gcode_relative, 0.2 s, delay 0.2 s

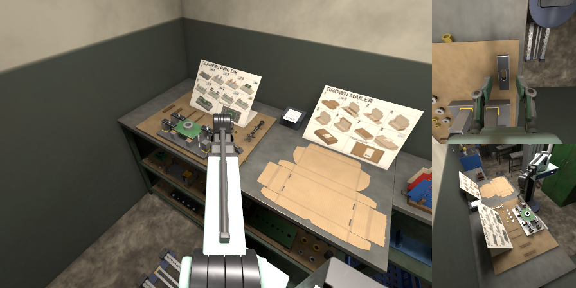R 343 -440 64, 0 0 -100, 0 100 0, 48. Base. Camera 1 102 792, 41 -59 -70, -83 -56 0

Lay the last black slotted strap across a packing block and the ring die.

G91 G1 X0.4 Y0.2 Z-7.6 A0.1 B-0.2 C0.0 S47.5
